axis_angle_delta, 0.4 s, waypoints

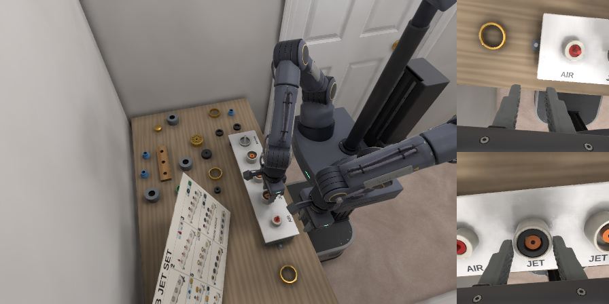R 380 132 925, 0 0 -100, 0 -100 0, 46. L 332 298 1007, 9 0 -100, 0 -100 0, 29. Base. Camera 648 570 1812, -16 -59 -79, -97 25 0

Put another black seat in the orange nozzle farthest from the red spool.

right position: -0.8 -2.1 1.8; rotation: 0.48 0.24 -0.85 0.3; gripper: 5.6
base: 0.0 0.0 0.0
